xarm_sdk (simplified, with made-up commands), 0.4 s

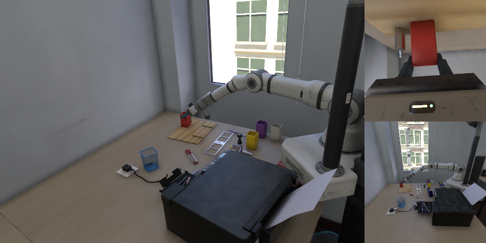R 806 516 87, 53 61 -58, -76 65 -1, 50. Base. Camera -758 722 785, 90 -11 -43, -16 -98 -9
arm.set_servo_cartesian([806.2, 515.9, 86.5, -179.4, 54.4, -130.2])
arm.set_gripper_position(384)
base.move(0.0, 0.0, 0.0)

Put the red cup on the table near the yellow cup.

arm.set_servo_cartesian([799.0, 511.2, 156.7, -179.3, 54.5, -126.4])
arm.set_gripper_position(354)
base.move(-0.1, 0.0, 0.0)
